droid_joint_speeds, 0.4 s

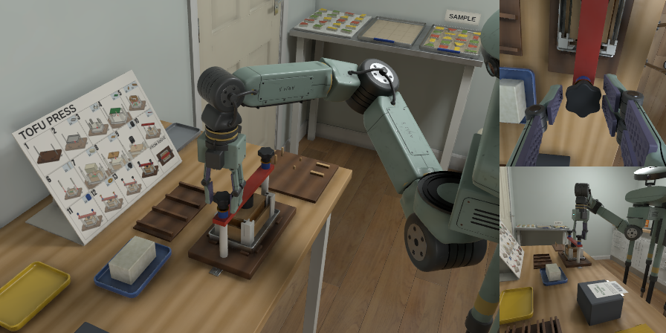R joints 52 116 -74 105 -61 97 142, 660 58 180, 0 0 -100, -99 -13 0, 47. Torso joints 599. Base. Camera 234 796 802, 37 -76 -54, -89 -45 1

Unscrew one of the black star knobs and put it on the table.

[0.00, 0.01, 0.00, 0.00, 0.01, 0.00, 0.04, 0.78, 0.000, 0.000, 0.000, 0.000]
